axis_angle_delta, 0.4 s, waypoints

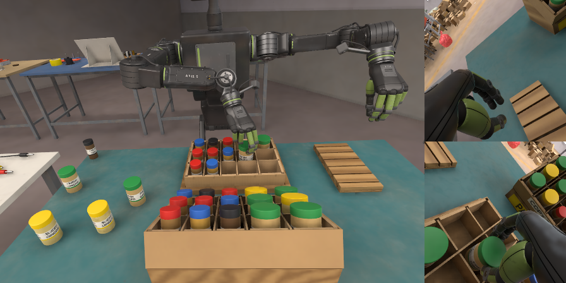R 453 100 896, 0 1 -100, 90 43 0, 44, tips 15 17 124, 23 76 125, 7 75 125, -10 43 56, -22 41 51. L 481 457 1005, 0 -1 -100, -100 0 0, 15, tips 15 -32 124, 24 -62 126, 7 -62 125, -10 -41 66, -21 -39 59. Base. Camera 1116 46 1317, -85 -7 -51, -4 100 -7

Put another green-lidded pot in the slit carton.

right position: 0.0 0.0 -2.0; rotation: 0.98 -0.18 -0.11 0.2; gripper: 2.9; thumb: 0.1 1.2 -0.2; index: -0.1 -0.6 -0.1; middle: 0.0 -0.6 -0.2; ring: 0.0 -0.1 0.0; little: 0.0 0.0 0.0
left position: 0.0 0.0 0.0; gripper: 1.5; thumb: 0.0 0.0 0.0; index: 0.0 -0.1 0.0; middle: 0.1 0.0 -0.1; ring: 0.0 0.0 -0.1; little: 0.1 0.0 0.0
base: 0.0 0.0 0.0
